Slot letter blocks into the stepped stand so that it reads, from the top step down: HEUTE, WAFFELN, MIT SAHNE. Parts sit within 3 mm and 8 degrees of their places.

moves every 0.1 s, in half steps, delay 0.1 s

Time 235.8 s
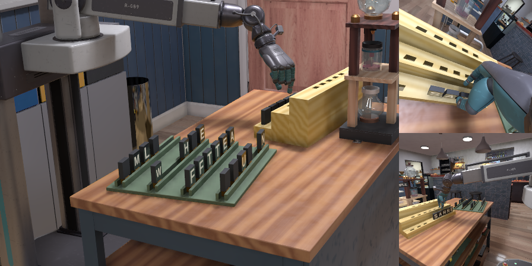C519 R555632733506600507538504408016t515523622i515572623m507536586r492531578l482532569e514577758

R423502383501602506500
R423502383502600504500l500500501
R420502383502602504500
R422502385504602505500
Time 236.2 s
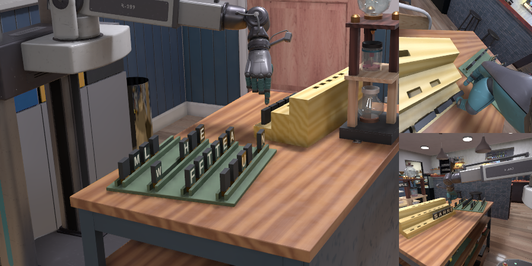C519 R539632709508600504467507406016t515523622i515572623m507536586r492531578l482533570e517577740

R422502385505600503500
R422502385503602502500
R424500386503600502500t500501500i500499500
R424500386504600501500t500504500i500496500
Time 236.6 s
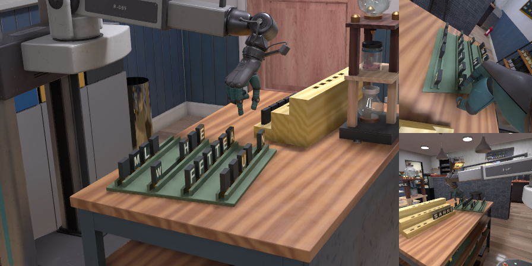C519 R522632685509600501412508454016t515523622i515572623m507536586r492531578l482532570e519576709

R426502390504596501500
R433502400503588500500t500504500i500496500r500500499
R443502414503574500500t500509498i501491498m500499497r500499496l501499498
R459508440501552498500t500501500i500499500m500500501r500500499l500500501
